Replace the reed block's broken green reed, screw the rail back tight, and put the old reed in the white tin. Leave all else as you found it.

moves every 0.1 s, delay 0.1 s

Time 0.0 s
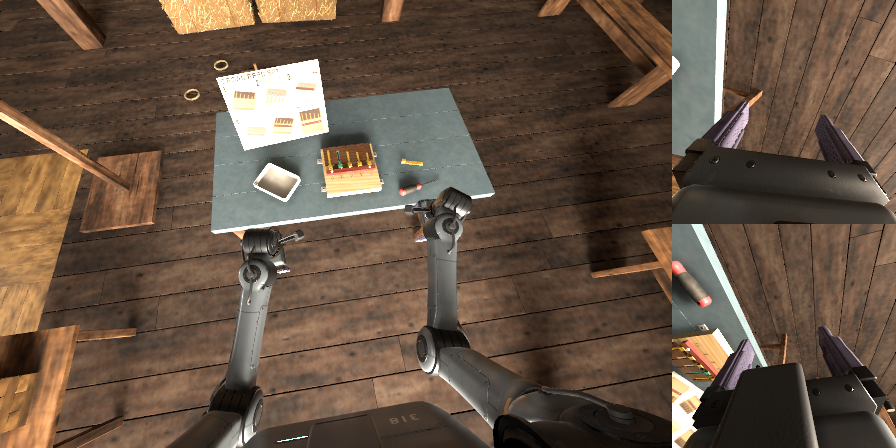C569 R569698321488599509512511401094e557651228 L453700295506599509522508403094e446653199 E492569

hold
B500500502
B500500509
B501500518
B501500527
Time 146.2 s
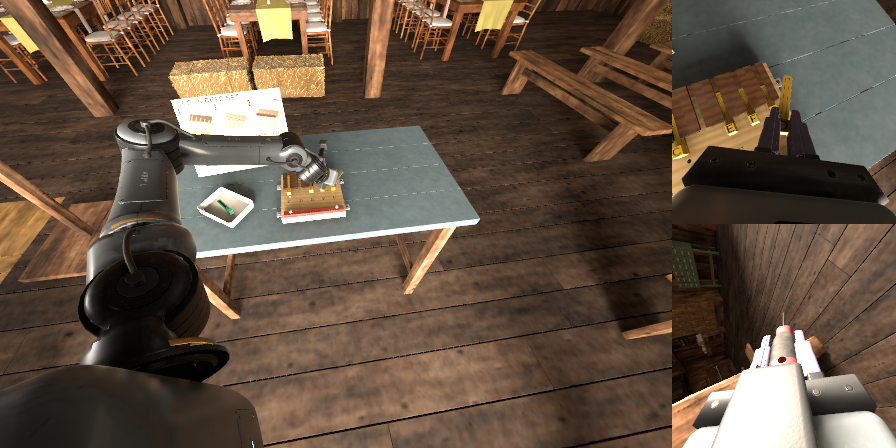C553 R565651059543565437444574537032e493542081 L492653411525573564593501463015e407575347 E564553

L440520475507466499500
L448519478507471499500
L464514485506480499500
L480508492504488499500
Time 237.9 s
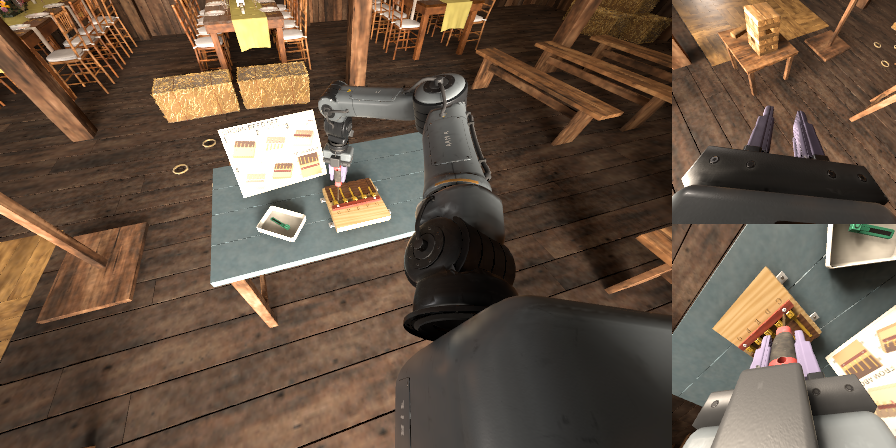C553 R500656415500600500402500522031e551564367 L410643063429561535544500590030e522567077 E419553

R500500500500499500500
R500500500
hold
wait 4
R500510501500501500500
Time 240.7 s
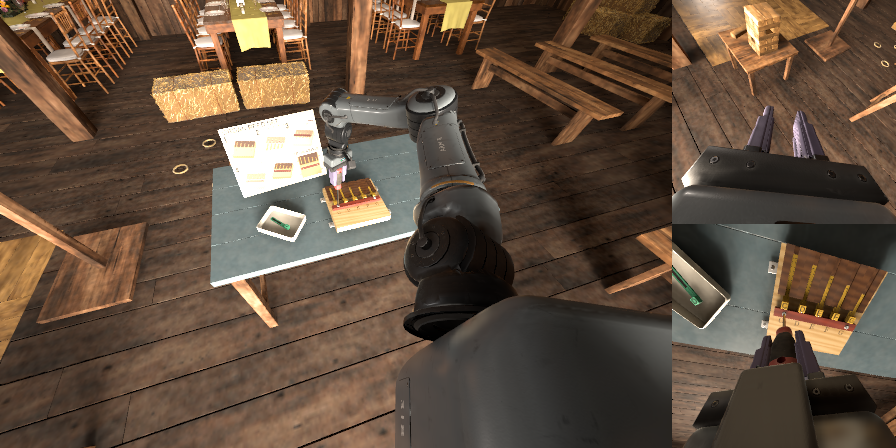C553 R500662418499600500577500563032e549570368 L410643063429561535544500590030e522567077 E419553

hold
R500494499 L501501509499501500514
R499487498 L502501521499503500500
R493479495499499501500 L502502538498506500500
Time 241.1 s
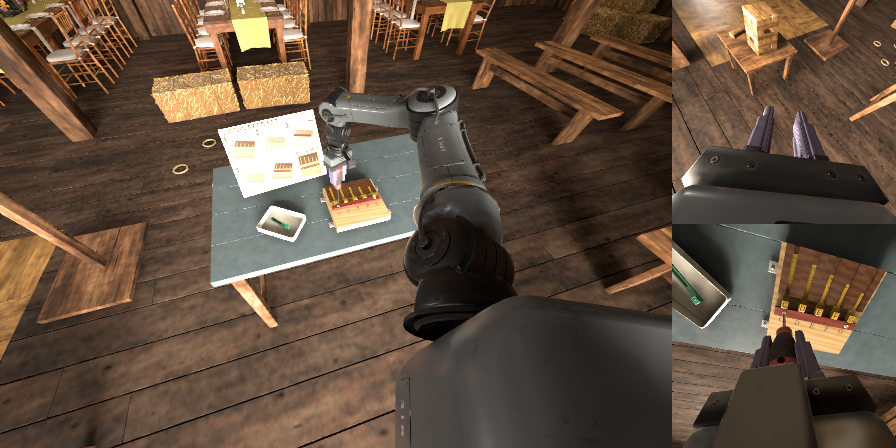C553 R500661418499600500577500563032e549569368 L411643066430562535546501589030e522567078 E419553

R484477489498497503500 L503502552497509500500
R468482477497494506500 L504503562497510500500
R454488466496491509500 L505503565497511499500e504498500
R447492460495489511500 L505502565496511500500e501501500
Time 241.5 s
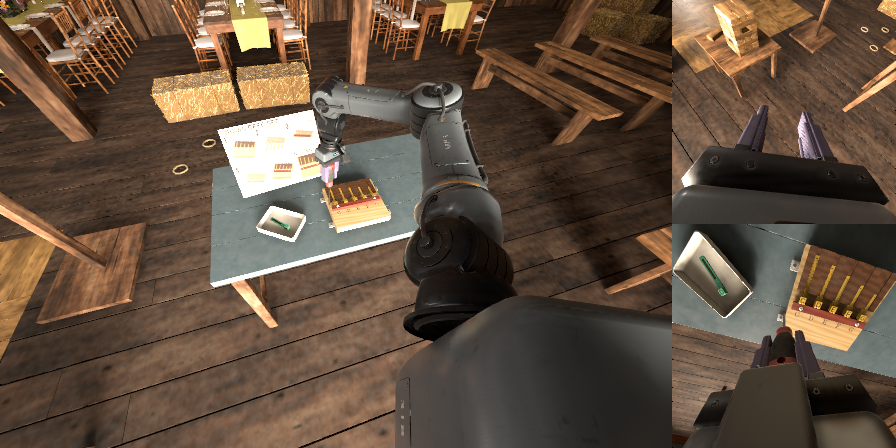C553 R489653410493600497573507568032e550567368 L412645090435564542557504582044e524564078 E419553

R446492459495489512500 L504502566497511500500e497501499
R449493458495490512500 L505504566497511500500
R451494455495490512500 L504503566497511501500
R454496452494489511500 L505503566498511500500
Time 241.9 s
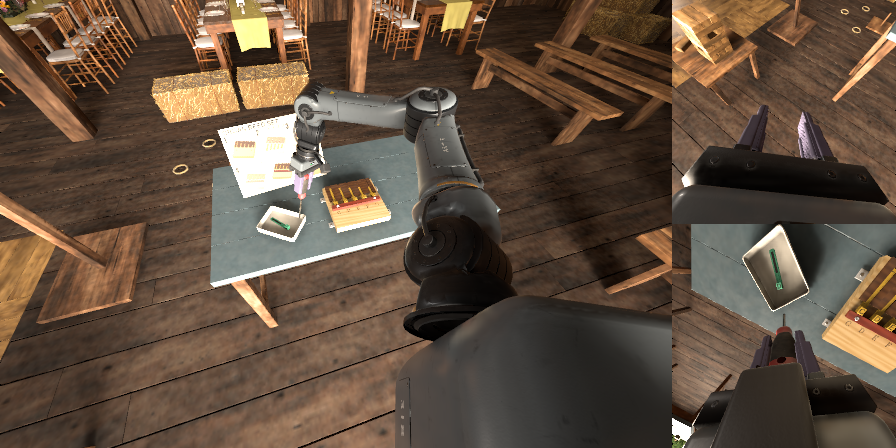C553 R466650392477596487558524578032e547570368 L414646119442566548570509571044e523565078 E419553

R457498450493489511500 L505502565498511500500
R460499447492489511500 L505502565498511501500
R463501444491488510500 L505502566498511501500
R467503442490488510500 L505503566498511501500
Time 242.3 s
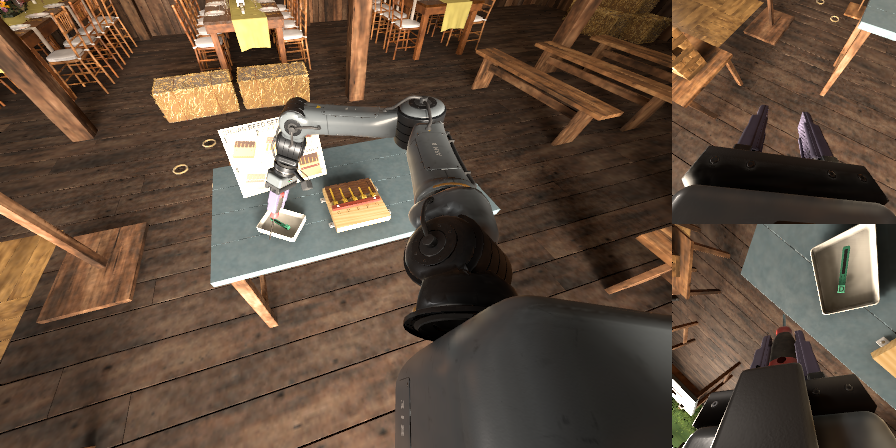C553 R448649369465590472539541583032e543575368 L416647149451567555581512558044e513568077 E419553

R470504440490488509500 L505503565498512501500
R475506440489488508500 L505502565499512502500
R478508438488488508500 L504502565499511502500
R483510437488488508500 L505502566499511502500e451523518
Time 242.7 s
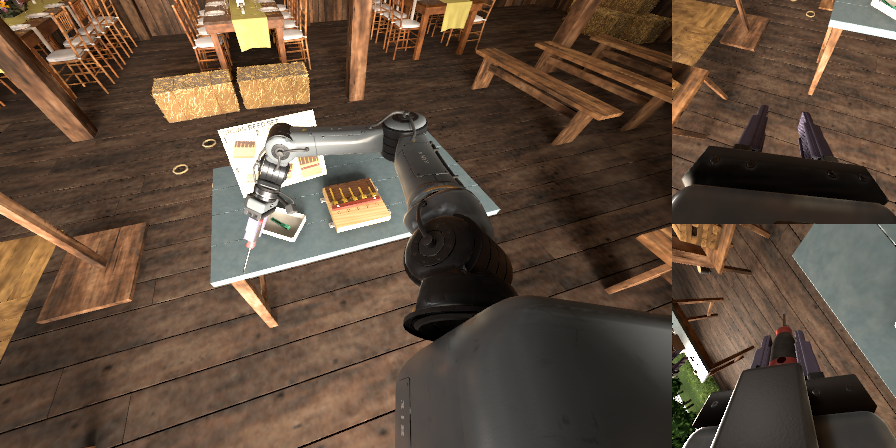C553 R435651342461579452517557580032e536582368 L418648178459568561589515543044e496577080 E419553

R487511437488488507500e483521496 L505502565499511502500e449521524
R489512439488488506500 L505502564499511502500e449520529
R490510444488489506500 L505503565499511502500e449519535
R494508458491492504500 L505502566500511502500
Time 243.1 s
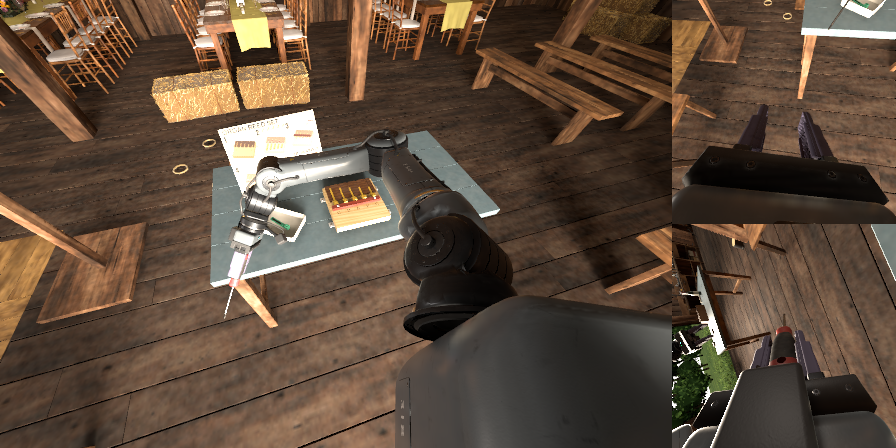C553 R429656314465564432496572569032e528592366 L420649207468568566595519526044e474587090 E419553

R497505475495495502500 L505502565500511502500
R499502489498498501500 L505502565500511502500
L505502565500511503500
R500500501 L505502565501510503500
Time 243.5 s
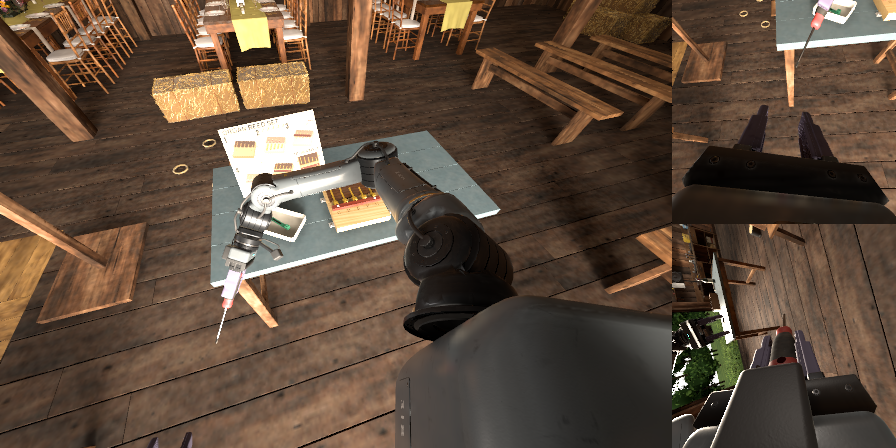C553 R427658304467558425490576564032e524599364 L422650236478567571597522510044e454595110 E419553

L505502565501510503500
L505502565501511503500e476505557
L505502564501511503500
L504501561501510503500
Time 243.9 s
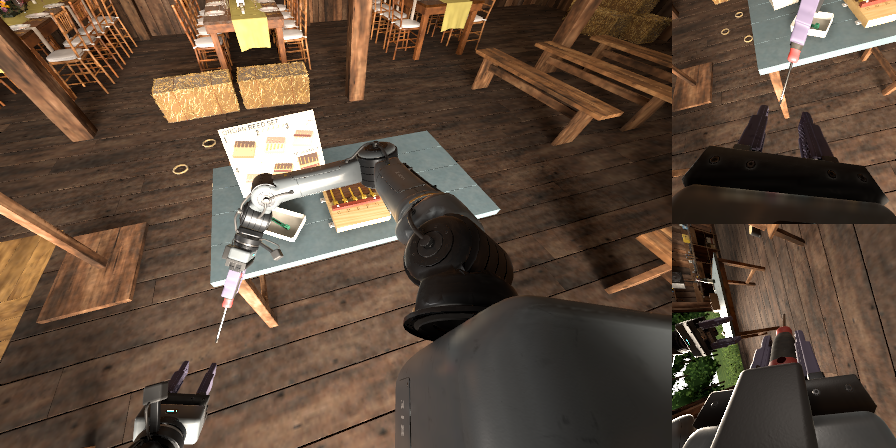C553 R427658304467558426490576564032e524599364 L425651265487565574596526494044e441599135 E419553

L504501556502509502500
L503501542502507502500
L502501525501504502500
L500501510500502501500
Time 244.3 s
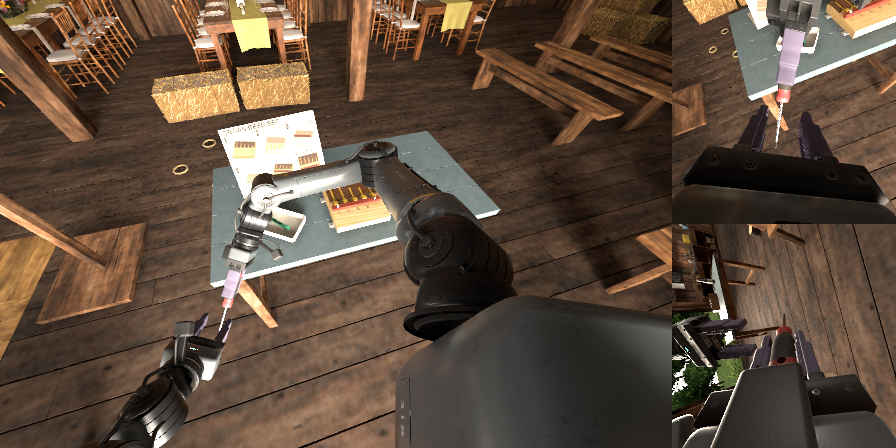C553 R427658305467558426490576564032e524599364 L427652287494564577594530483044e437600157 E419553

hold
hold
hold
L500500500
hold
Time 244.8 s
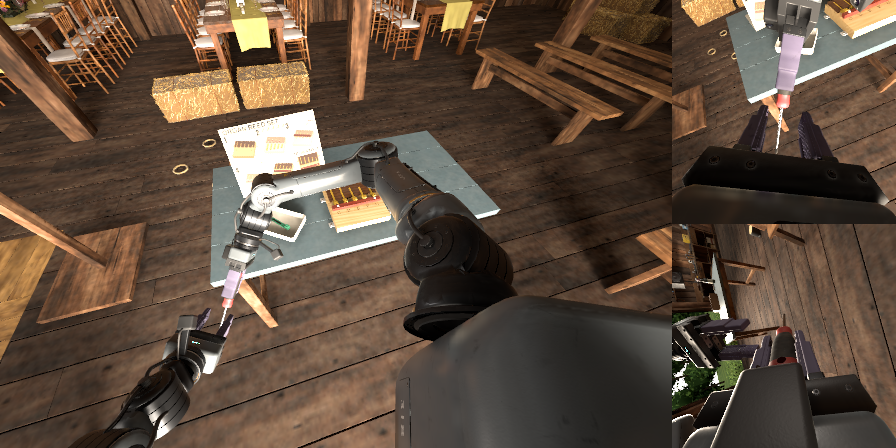C553 R427658305467558426490576564032e524599364 L427652288495564577594530482044e437600160 E419553

hold
L500503504500499499500
L500507509
L500512515500498498500
L500515519501497498500
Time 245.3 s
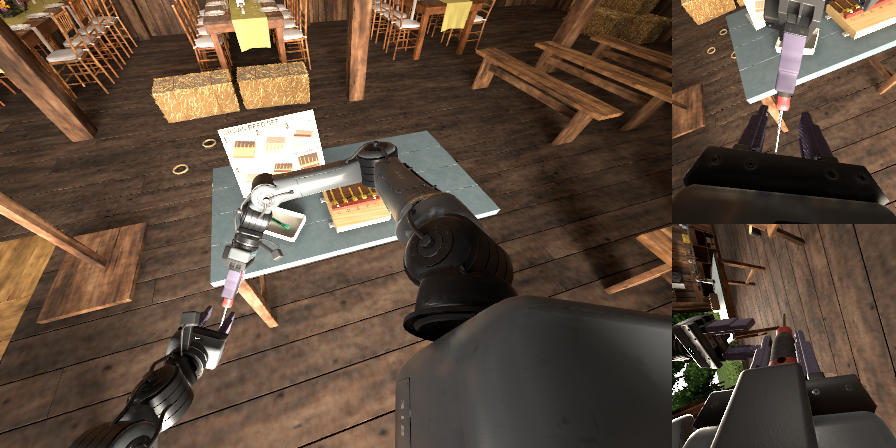C553 R427658305467558426490576564032e524599364 L426654291495564577594529483044e437601162 E419553

L499515520
L499514518500499499500
L499512515
L499511513
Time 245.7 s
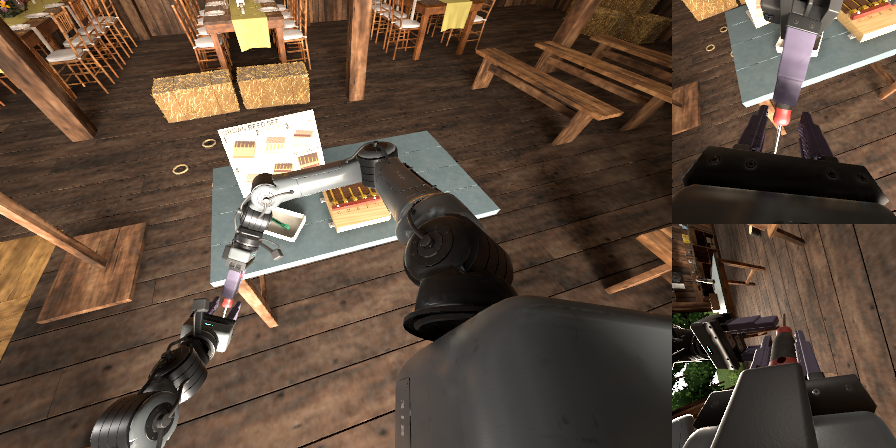C553 R427658305467558426490576564032e524599364 L426661300494563577595527485044e439605171 E419553

L499508510
L500505506
hold
hold
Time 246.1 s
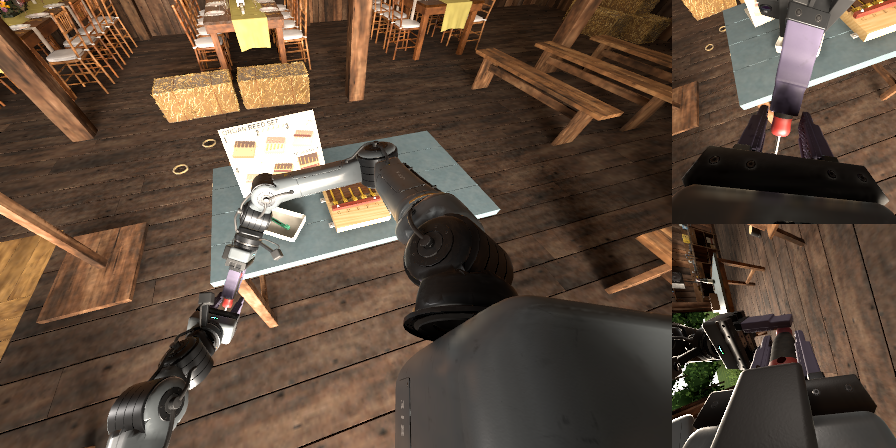C553 R427658305467558426490576564032e524599364 L426664303494563577595527485044e440606176 E419553

L499500500500500500460
L499500500500500500460
L500499500500500500460
hold
L500500500500500500461
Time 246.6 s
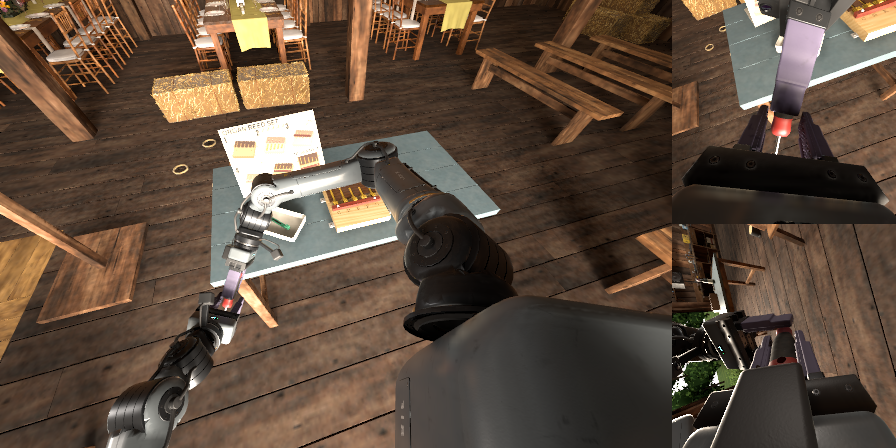C553 R427658305467558426490576564032e524599364 L426664303494564577595527485039e440606176 E419553

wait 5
R499499500500500501514
hold
hold
hold
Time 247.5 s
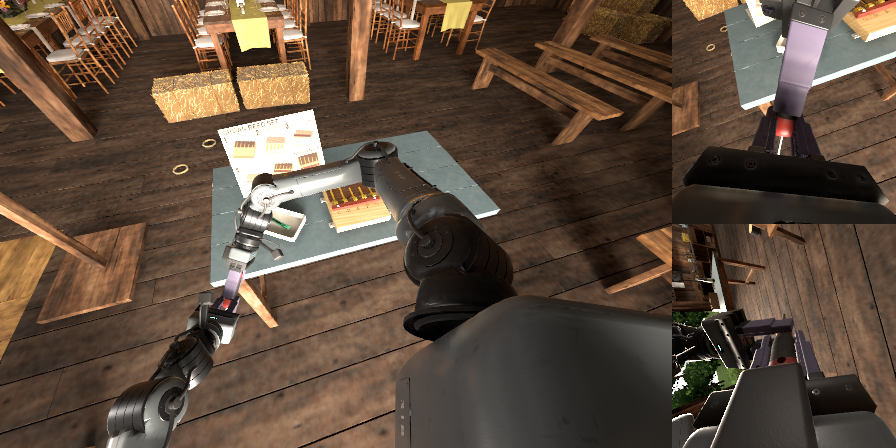C553 R428658304468558425490576564032e524599364 L426664303493563577595527486024e440606176 E419553

hold
hold
hold
hold
R500501501499503502500
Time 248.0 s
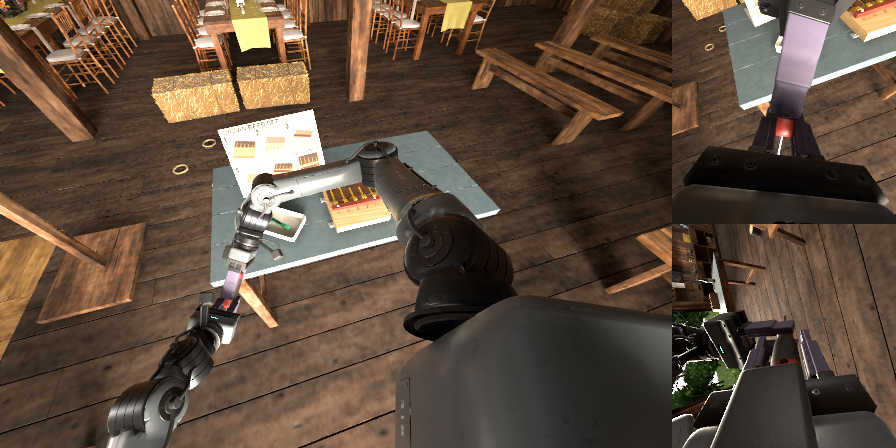C553 R427658304467558425489576564046e524599364 L426664303494564577595527485024e440606176 E419553

R500500502499507506500
R502500503498512510500
R503498504497517514500
R503497504497519516500
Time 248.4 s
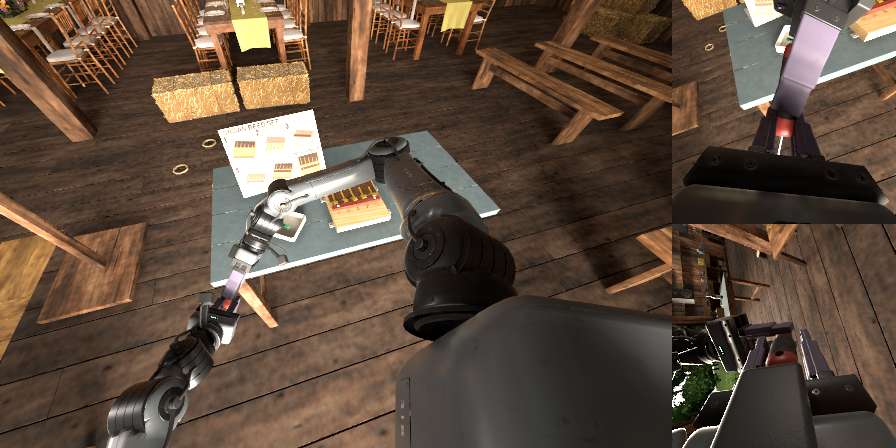C553 R428658305451552430490576564046e531597365 L426664303494564577595527485024e440606176 E419553

R503496504497518516500
R502497503498514512500
R502498503498510508460
R501499502499505504460
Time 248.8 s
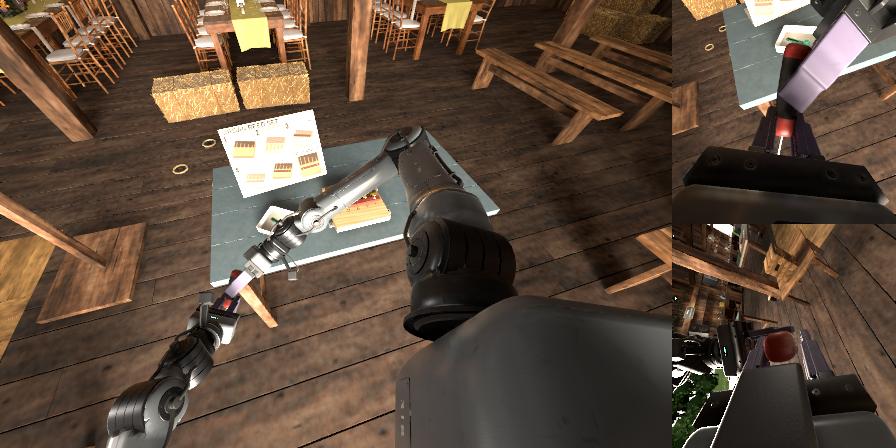C553 R429656307427538443489576564046e541591367 L426664303494564577595527485024e440606176 E419553

R500500501500501501460
hold
R500500500500500500460
R500500500500501500490
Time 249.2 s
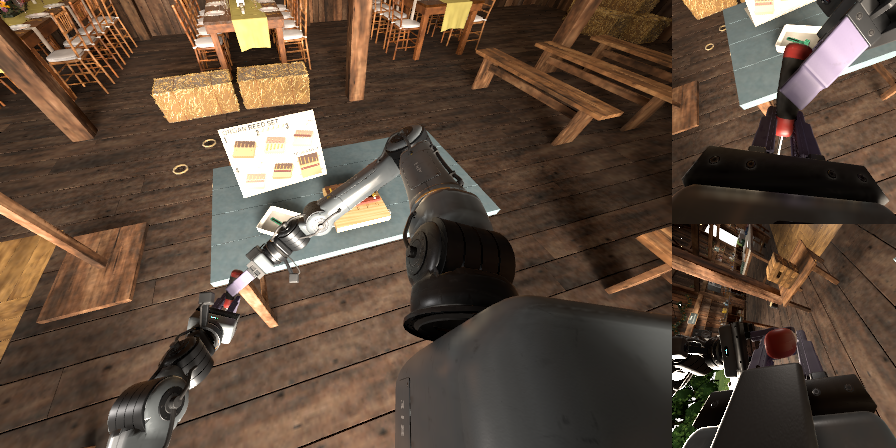C553 R429656307425536444489577563035e542590367 L426664303494564577595527485024e440606176 E419553

R500500500500500500490
R500500500500500500490
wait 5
L499499500500500500520
hold
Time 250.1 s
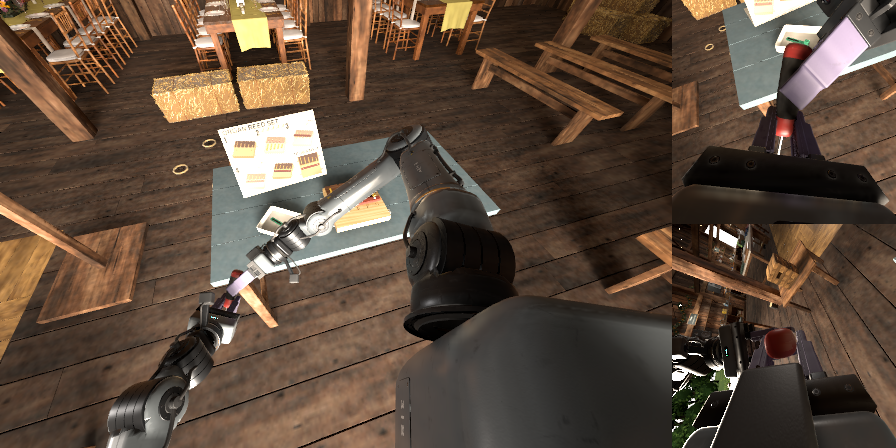C553 R429656307425536444489577563035e542590367 L426664303494564577595527485024e440606176 E419553

hold
L500500500
hold
hold
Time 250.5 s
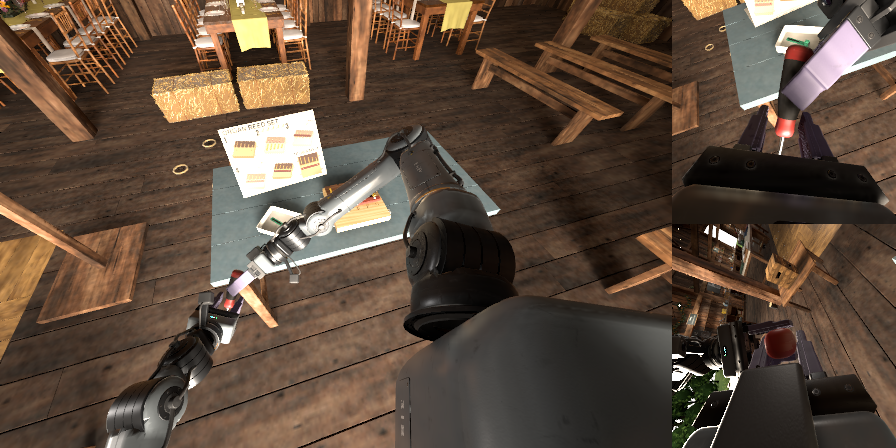C553 R429656307425536445490577564035e542590367 L426664303494564577595527485044e440606176 E419553

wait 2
L500496495
L501490488
L501482478
R500500500 L502476470
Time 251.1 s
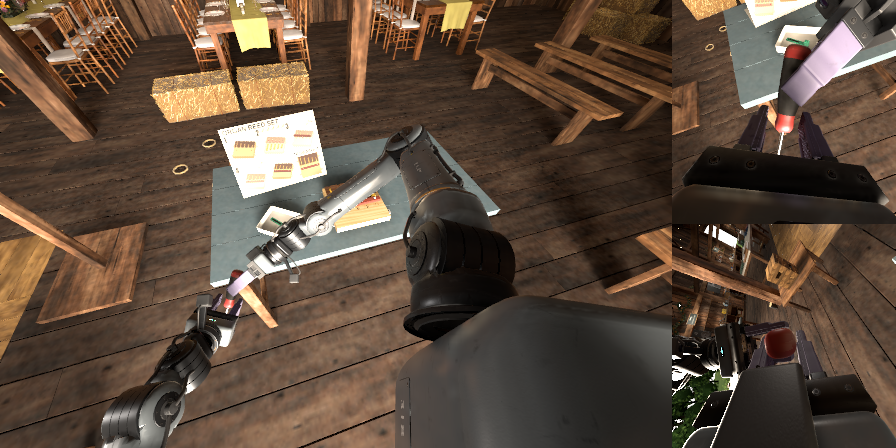C553 R429656307425536445490577564035e542590367 L426662301494564577595527485044e439605173 E419553

R505501503502499499500 L503473467
R513502508504499497500 L503474468
R526502517508498493500 L502480477
R539504526512496490500 L501488486
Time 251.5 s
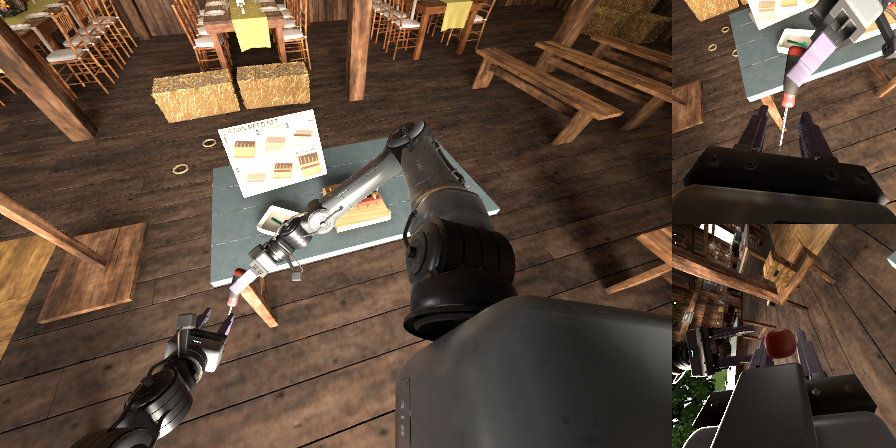C553 R432657309426539445491575566035e543587368 L427650287494564577595527485044e437600159 E419553

R550505533515494487500 L501494494
R557506536517493486500
R559506537518492485500e509438489
R560505538517492484500
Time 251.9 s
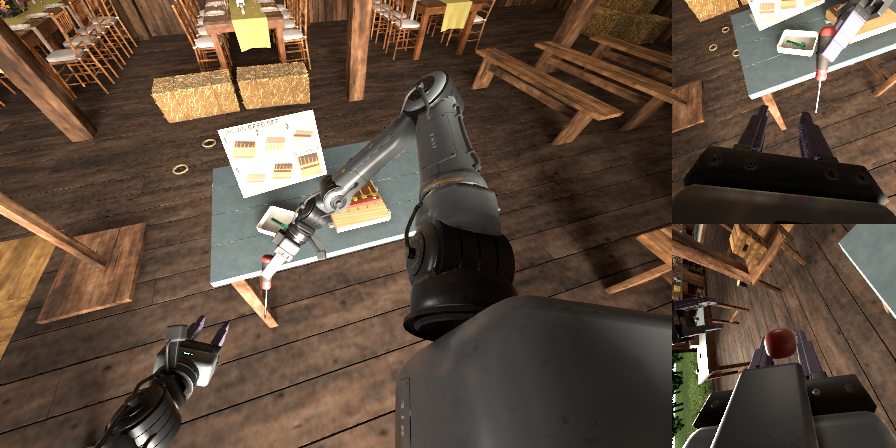C553 R453659322440563451497559580035e547560367 L427647283494564577595527485044e436599155 E419553

R560505539517491484500
R561506539516491484500
R561507539515491483500
R561508539515490482500
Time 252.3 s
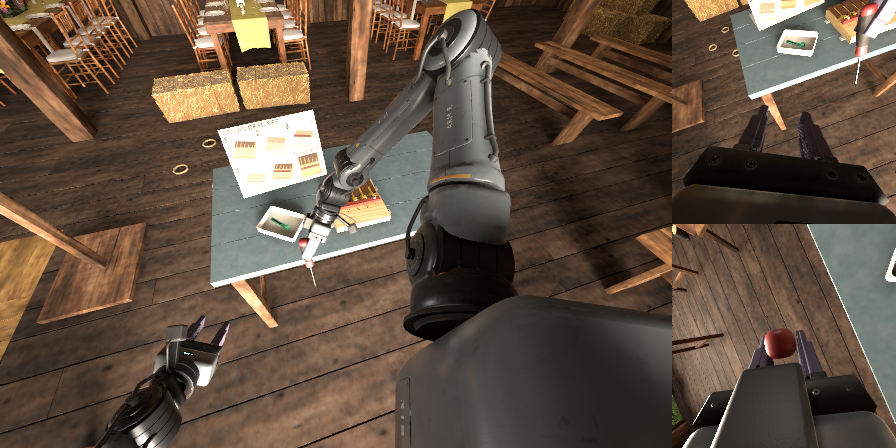C553 R479661339463586465498537593035e549538360 L427647283494564577595527485044e436599155 E419553

R560510539515490483500e483476488
R560511538514490483500
R560514538513490482500
R559516539513490482500
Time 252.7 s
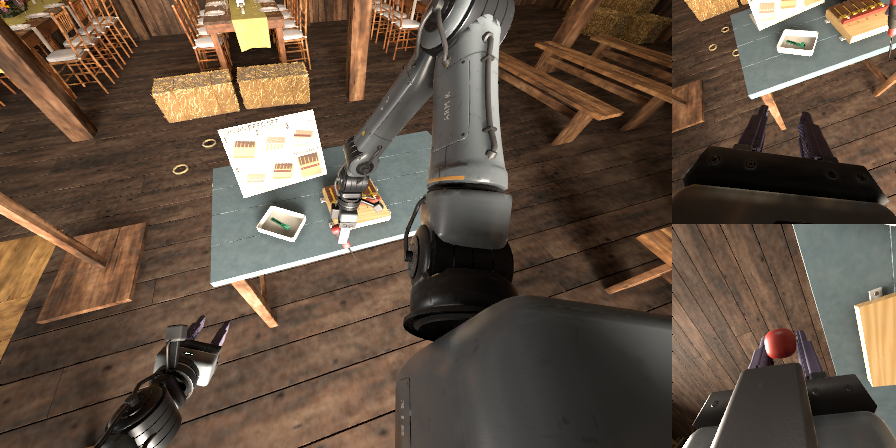C553 R506665356491598482490518598035e543528355 L427647283494564577595527485044e436599155 E419553

R559518538512490482500
R558519538512490482500
R558521537511491481500e482524513
R557523537511491481500e484531515
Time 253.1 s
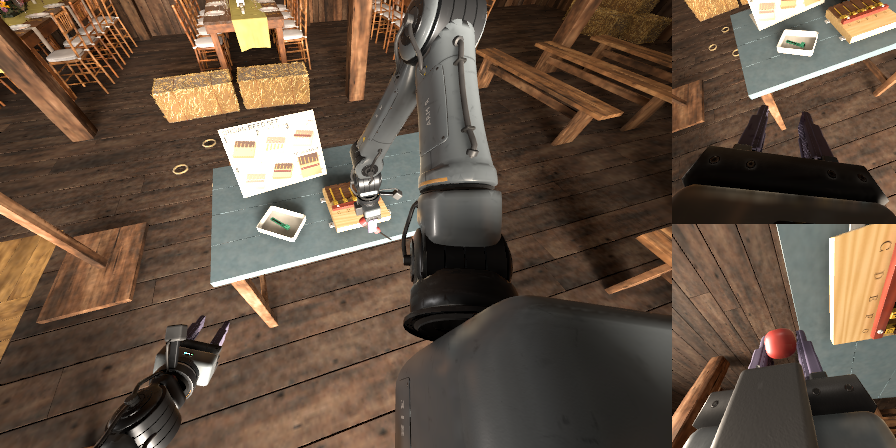C553 R531672373519598501478504598035e535531357 L427647283494564577595527485044e436599155 E419553

R557524537511491481500
R557523537510491481500
R558523537509491480500
R557523537509491480500
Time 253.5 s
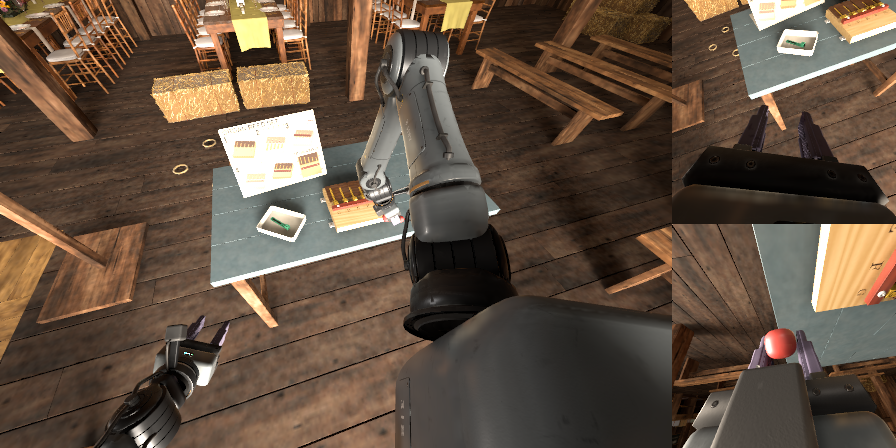C553 R556682389544587519465497594035e531547364 L427647283494564577595527485044e436598155 E419553

R556523536509492480500
R554523534508493481500
R545523527506494484500
R533525519505496488500
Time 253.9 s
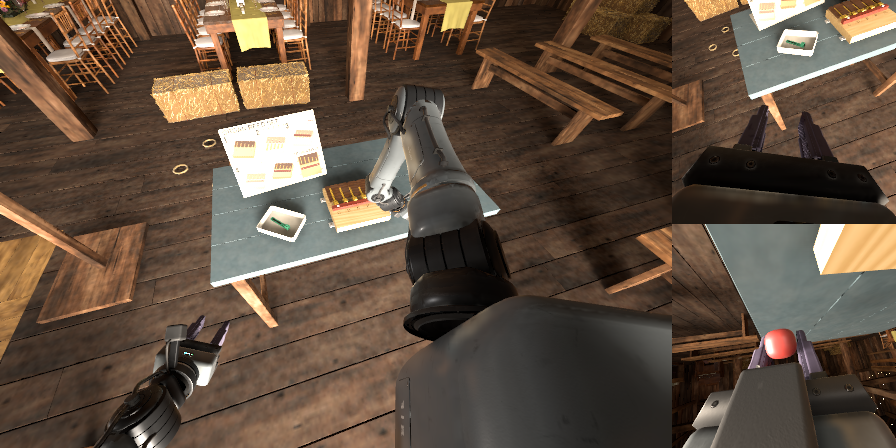C553 R580692405564568536453498588035e542571369 L427647283494564577595527485044e436598155 E419553

R518526509503498493500
R506524501
R500517499
R500509499
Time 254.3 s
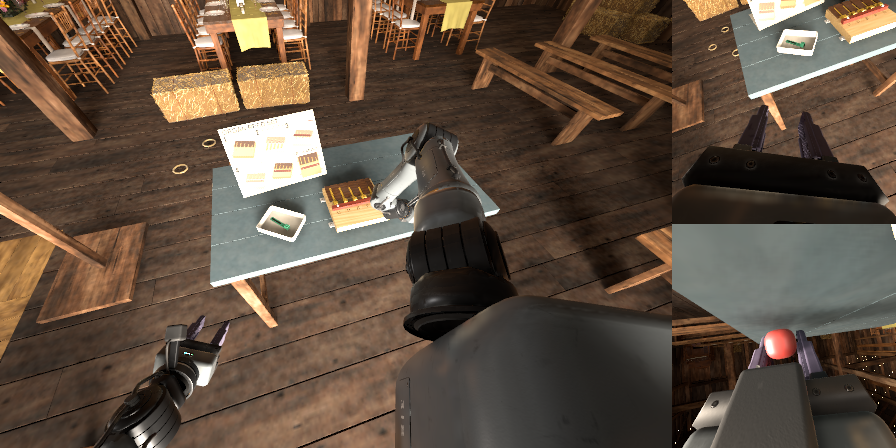C553 R589702411570559541449501586035e554590365 L427647283494564577595527485044e436598155 E419553

R500504500
hold
hold
R500500500500500500500
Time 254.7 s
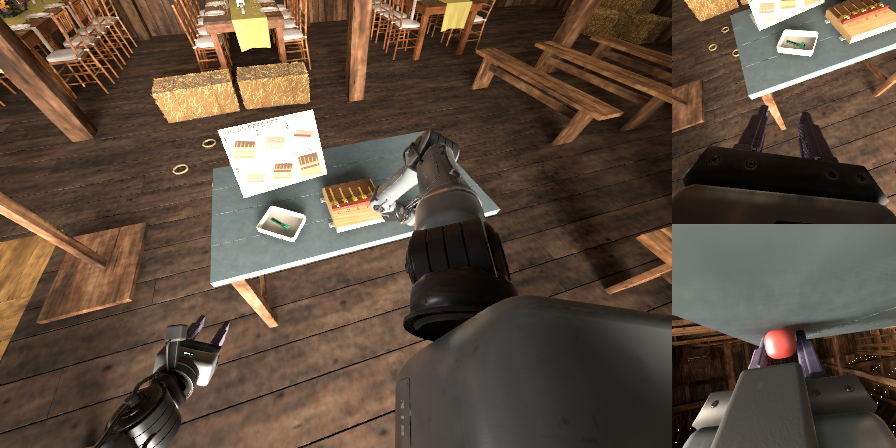C553 R589704410570558541449501586035e555593365 L427647283494564577595527485044e436598155 E419553

hold
hold
hold
R500500500500500500513
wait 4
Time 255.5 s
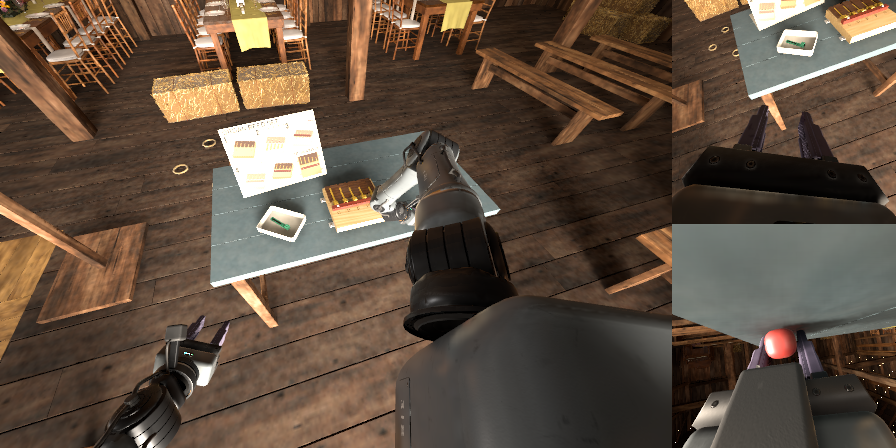C553 R589704410570558541449501586043e555592365 L427647283494564577595527485044e436598155 E419553

hold
R500499499
R497498498
R493494496
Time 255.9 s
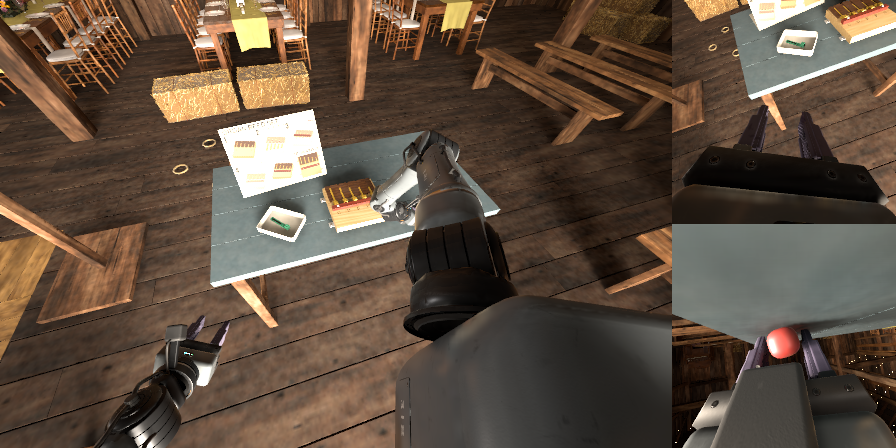C553 R589704410570558541449501586048e555592365 L427647283494564577595527485044e436598155 E419553

R488487493
R485479492
R484472492
R484466491
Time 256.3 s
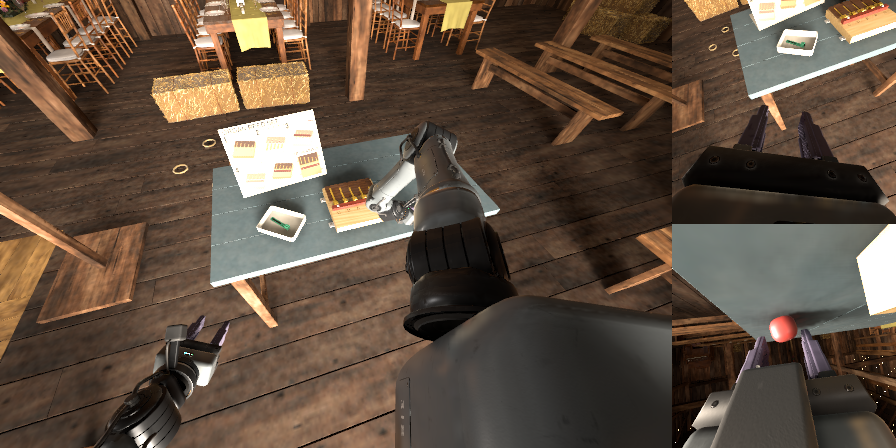C553 R584698408570558541449500586048e552586367 L427647283494564577595527485044e436598155 E419553

R486462492
R489464494
R493473496
R496484497
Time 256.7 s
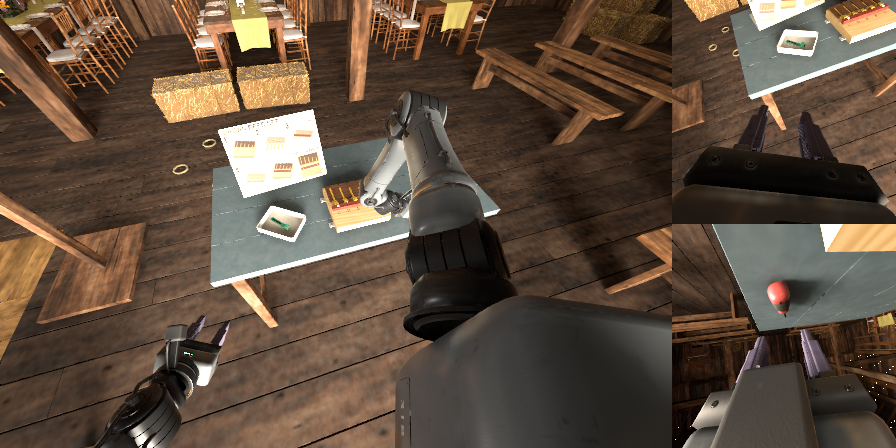C553 R578683404570558541449500586048e540570369 L427647283494564577595527485044e436599155 E419553

hold
hold
hold
hold
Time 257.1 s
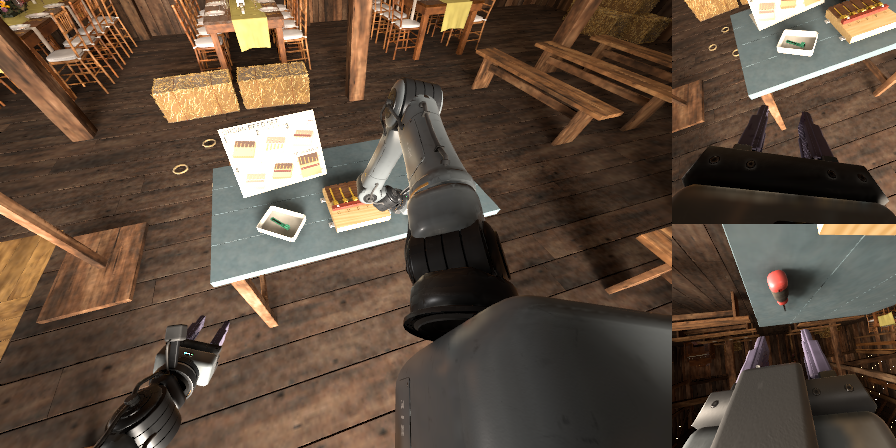C553 R577679403570558541449500586048e537565368 L427647283494564577595527485044e436598155 E419553

hold
hold
hold
hold
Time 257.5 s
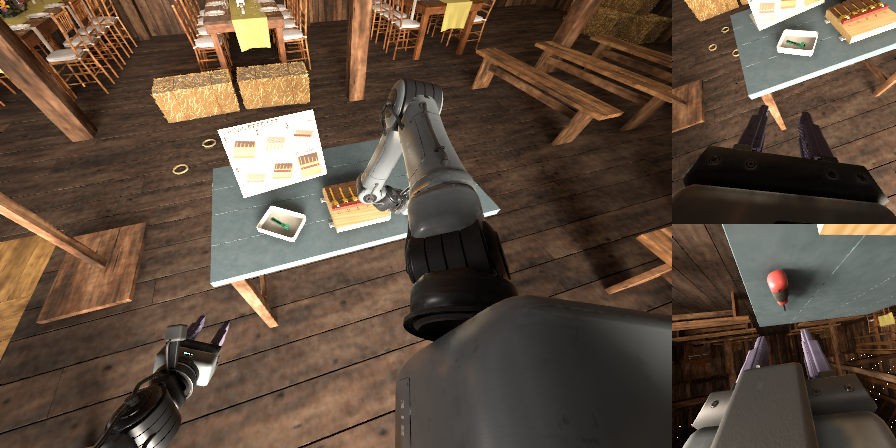C553 R577679403570558541449501586048e537565368 L427647283494564577595527485044e436598155 E419553

hold
hold
hold
hold
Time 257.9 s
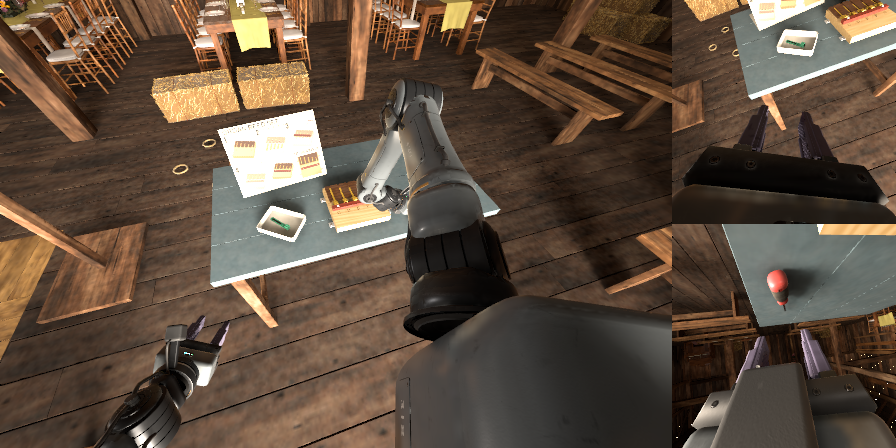C553 R577679403570558541449501586048e537565368 L427647283494564577595527485044e436598155 E419553

done
